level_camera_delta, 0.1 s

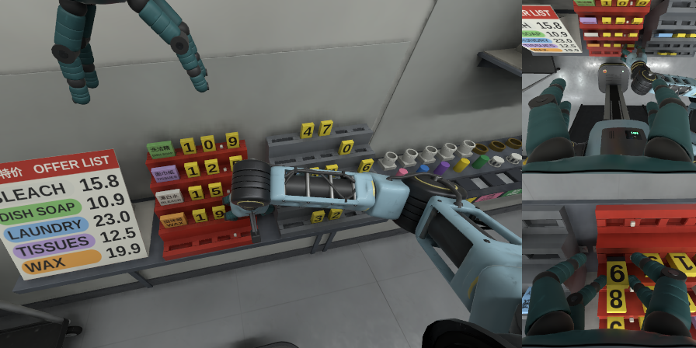R -32 503 324, -8 92 38, -98 0 -20, 59, tips 18 -38 131, 19 37 131, -19 34 131, -19 -9 131. L -140 131 265, 0 100 0, 98 0 20, 112, tips 19 66 131, 19 -66 131, -19 -66 131, -19 66 131. Base. Head -11 49. Camera 1421, 0 75 66, 100 0 0

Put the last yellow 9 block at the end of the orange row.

R500504500t500500500i500500499m500487498r500511495 L500500500 B500500500 E500499
